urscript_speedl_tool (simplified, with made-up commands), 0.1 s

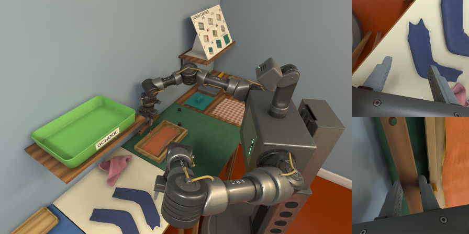R -185 913 1098, -10 99 6, 86 11 -50, 27. L -56 850 520, -24 97 1, -97 -24 5, 60. Base. Camera 991, 0 62 79, 100 1 0

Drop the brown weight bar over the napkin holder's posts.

right: speedl(in_tool([-0.018, 0.057, -0.048, -0.08, -0.04, -0.46]), a=5)
right: rq_move(255)
left: speedl(in_tool([0.000, 0.000, 0.000, 0.00, 0.00, 0.00]), a=5)
left: rq_move(116)
set_base([0.000, 0.000, 0.00])
